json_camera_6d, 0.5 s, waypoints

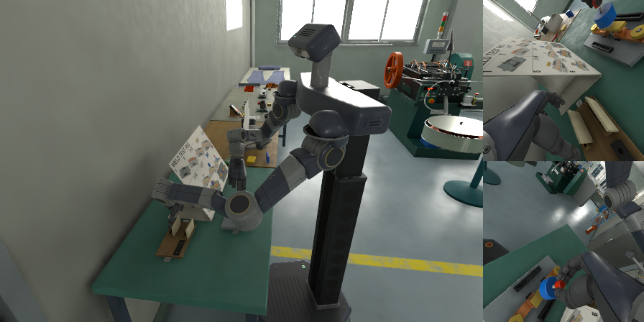R -8 127 1184, -7 88 46, 11 47 -88, 11, tips 15 32 124, 24 58 125, 6 59 125, -10 43 56, -22 41 51. L -271 225 1111, -22 84 50, -16 47 -87, 90, tips 15 6 125, 24 -99 125, 7 -100 125, -10 -40 66, -21 -39 59. Base. Camera 805, -2 -88 -47
{"right": {"position": [-0.008, 0.127, 1.184], "rotation": [0.991, 0.007, 0.133, 0.114, 0.468, -0.876], "gripper": 0.011, "thumb": [0.015, 0.032, 0.124], "index": [0.024, 0.058, 0.125], "middle": [0.006, 0.059, 0.125], "ring": [-0.010, 0.043, 0.056], "little": [-0.022, 0.041, 0.051]}, "left": {"position": [-0.271, 0.225, 1.111], "rotation": [0.962, 0.271, -0.033, -0.162, 0.472, -0.866], "gripper": 0.090, "thumb": [0.015, 0.006, 0.125], "index": [0.024, -0.099, 0.125], "middle": [0.007, -0.100, 0.125], "ring": [-0.010, -0.040, 0.066], "little": [-0.021, -0.039, 0.059]}, "base": [0.000, 0.000, 0.000]}

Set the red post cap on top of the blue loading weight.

{"right": {"position": [-0.008, 0.133, 1.187], "rotation": [0.991, 0.004, 0.133, 0.115, 0.477, -0.872], "gripper": 0.000, "thumb": [0.016, 0.043, 0.121], "index": [0.022, 0.051, 0.123], "middle": [0.006, 0.054, 0.124], "ring": [-0.010, 0.043, 0.056], "little": [-0.021, 0.041, 0.052]}, "left": {"position": [-0.271, 0.225, 1.111], "rotation": [0.962, 0.271, -0.033, -0.162, 0.472, -0.867], "gripper": 0.090, "thumb": [0.015, 0.006, 0.125], "index": [0.024, -0.099, 0.125], "middle": [0.007, -0.100, 0.125], "ring": [-0.010, -0.040, 0.066], "little": [-0.021, -0.039, 0.058]}, "base": [0.000, 0.000, 0.000]}
